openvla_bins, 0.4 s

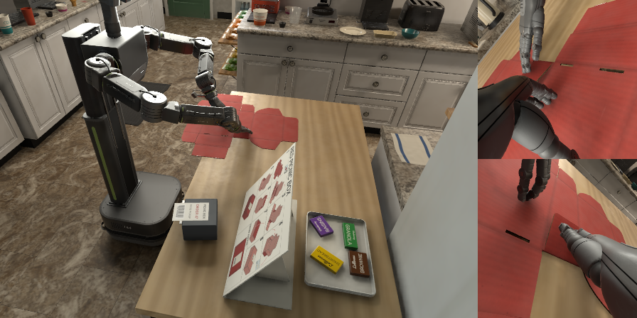R -13 -78 1470, -5 80 60, 48 -51 72, 25, tips 47 87 62, 22 119 82, 4 129 85, -15 121 82, -33 103 71. L -109 -185 1580, -9 77 63, -78 -45 44, 81, tips 12 11 103, 18 -89 104, 3 -89 105, -11 -90 102, -24 -88 86. Base. Camera 1757, 3 -77 -63

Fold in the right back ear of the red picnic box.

128 128 124 129 128 128 73 128 128 128 128 128 128 127 127 129 128 128 128 128 128 128 128 128 128 128 128 128 255 128 128 128 128 128 128 128 128 128 128 128 128 128 128 128 128 128 128
